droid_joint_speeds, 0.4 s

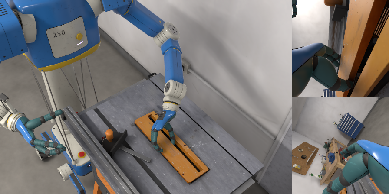R joints -7 38 12 132 60 -35 94, 523 -239 302, 47 87 12, 87 -44 -23, 96, tips 15 -12 123, 21 106 124, 4 106 125. L joints 28 44 -38 93 78 -33 -79, 622 116 23, 64 -13 -75, 0 99 -17, 55, tips 16 -12 124, 21 -83 126, 4 -80 125. Torso joints 665. Camera 1162 -396 1119, -54 41 -74, 60 80 1

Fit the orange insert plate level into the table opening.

[0.01, 0.00, -0.01, -0.01, -0.01, 0.00, 0.00, 0.00, 0.000, 0.000, 0.000, 0.000, 0.000, 0.000, 0.000, 0.000, 0.000, -0.05, -0.03, 0.01, -0.06, 0.03, 0.10, -0.14, 0.58, 0.000, 0.000, 0.000, 0.000, 0.000, 0.000, 0.000, 0.000, 0.000, 0.000]
